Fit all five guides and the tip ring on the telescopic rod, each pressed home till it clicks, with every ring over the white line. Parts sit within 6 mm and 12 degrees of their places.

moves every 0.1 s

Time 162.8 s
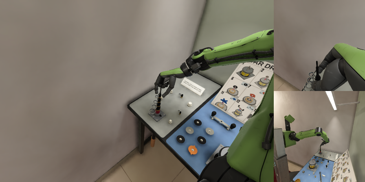C545 R527612355466583456421500561009t516530625i516565626m506543574r490540566e585531307 E473544

Rt499505500i500495500
Rt499505500i500494500
Rt500505500i500494500
Rt500506500i500494500
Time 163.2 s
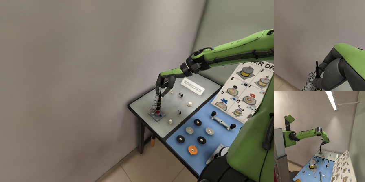C545 R527612355466583456421500561001t515535625i516559626m506543574r490540566e585531307 E473544

Rt500502499i500498499
Rt500506498i501494498r500500499
Rt501508497i502492497m500500497r500500497
hold
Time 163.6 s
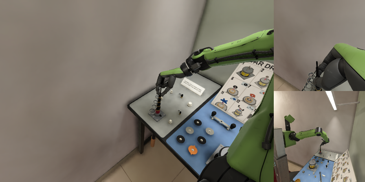C545 R527612355466583456421500561000t515537624i516557625m506544573r490540564e585531307 E473544

Ri501492498m500500497r500500497
Rt500507497m500500497r500501497
Rt500508497i501490496m500500497
Rt501510497i502489496m500500497r500501498
Rt501511497i502488496m500500497r500501498
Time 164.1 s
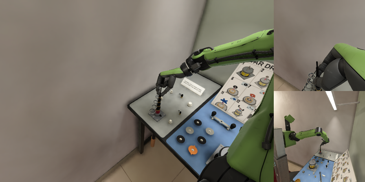C545 R527612355466583456421500561000t515538624i516556625m506544568r490541561e585531307 E473544

Rt501510497i502490496m500500497r500501497
Rt500506499i500493498m500500497
Rt500507498i501491497r500501498
Rt500506498i500493498m500501498
Rt501508497i502491497
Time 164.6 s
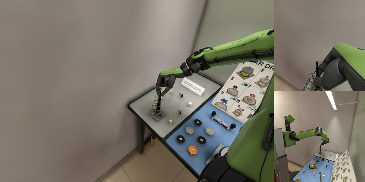C545 R527612355466583456421500561000t515538624i516557625m507545564r490543557e585531307 E473544

Rt501509497i502490496r500500499
Rt501511496i502488495m500500499
Rt500509497i501490496
Rt500506498i501493498
Rt500507498i501491498m500500501
Rt501514495i502485494r500500501
R500499496t502522491i504477489
Rt503525489i505474487
Rt503526488m500500499
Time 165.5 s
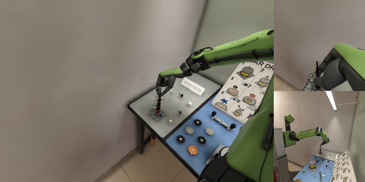C545 R527612355466583456421500561000t515539624i517555625m507545564r490543557e585531307 E473544

Rt502522491i503479490r500500499
Rt502516494i502484493m500500498
R500500496
R500501496500501500500t503518493i503482492
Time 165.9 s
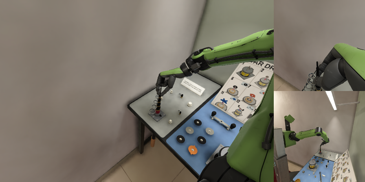C545 R527612355466583456421500561000t515538624i516556625m507545562r490543556e585531307 E473544

R501503496501501499500t503522491i504479490
R500506496t503525489i503476488
R499507495502500498500t502527487i501472485
R500510496t503530485i504470484
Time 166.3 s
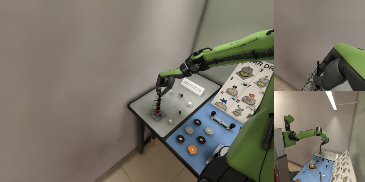C545 R527613356466584458421499561000t517539624i518553624m507545562r490543556e585531308 E473544

R501513497501501498500t503532483i505471483
R502515497501501498500t502532484
Ri505473484
R504513497
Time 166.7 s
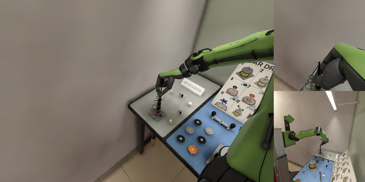C544 R527613356467585460421499562000t521539624i518549623m507545562r490543556e585531309 E473544

R504511497499500499500
R504508497498500500500
R504505497497500500500
R504503497497500500500
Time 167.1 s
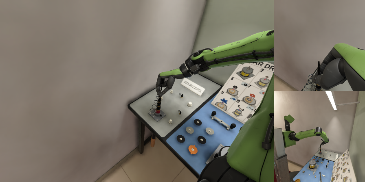C545 R527613355466584458421499562000t520540624i517550623m507545562r490543556e586531308 E473544

R504500497498500500500
R504498498498501500500
hold
R504498500
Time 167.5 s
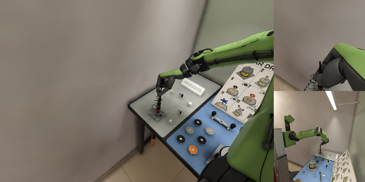C545 R527612354465583456421500562000t521545622i517550623m507545562r490543556e586531307 E473544

hold
Ri506473484
Rt493487503i499509502m500499509r500498507
Rt492480503i498516502
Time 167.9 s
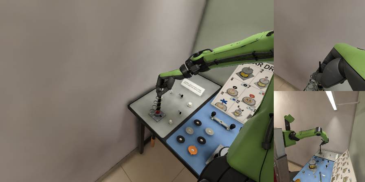C545 R527613354465583456421500562000t521543622i517554624m507544567r490541560e586531307 E473544

hold
Rt495486501i498512500r500499505
Rt498495500i499504500m500500502
Rt500499500i500501500r500500502
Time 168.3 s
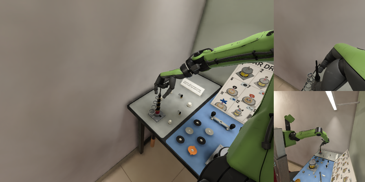C545 R527613355465583456422500562015t515526624i515568625m507544572r490540566e585531307 E473544

Rm499500502
R500499496m499500502
Ri500499500
Rm500500501
